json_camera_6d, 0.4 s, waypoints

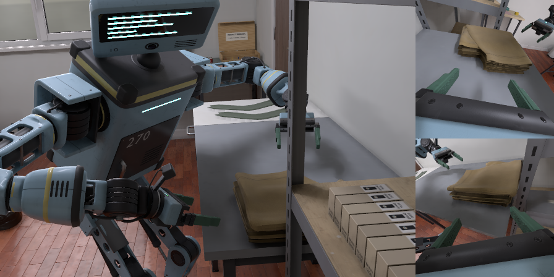R -16 170 960, 78 22 58, 53 26 -81, 109. L 287 18 1290, -9 74 -66, -99 0 14, 110. Base. Camera 570, -5 -94 -34
{"right": {"position": [-0.016, 0.170, 0.960], "rotation": [0.332, -0.939, -0.087, 0.525, 0.261, -0.810], "gripper": 0.109}, "left": {"position": [0.287, 0.018, 1.290], "rotation": [-0.105, -0.667, -0.737, -0.990, 0.001, 0.139], "gripper": 0.110}, "base": [0.000, 0.000, 0.000]}

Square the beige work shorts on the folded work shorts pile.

{"right": {"position": [-0.016, 0.170, 0.960], "rotation": [0.332, -0.939, -0.087, 0.525, 0.261, -0.810], "gripper": 0.109}, "left": {"position": [0.295, 0.022, 1.310], "rotation": [-0.113, -0.681, -0.724, -0.988, 0.002, 0.153], "gripper": 0.110}, "base": [0.000, 0.000, 0.000]}
